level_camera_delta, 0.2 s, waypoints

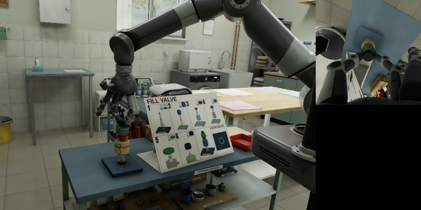R -117 281 909, 0 100 1, -74 0 68, 29, tips 0 -27 176, 30 113 166, 0 24 178, -30 110 169. Camera 1259, 1 23 97, 100 -5 0

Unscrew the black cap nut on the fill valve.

R500499500500449500486t500513496i500492505m500483494r500500500
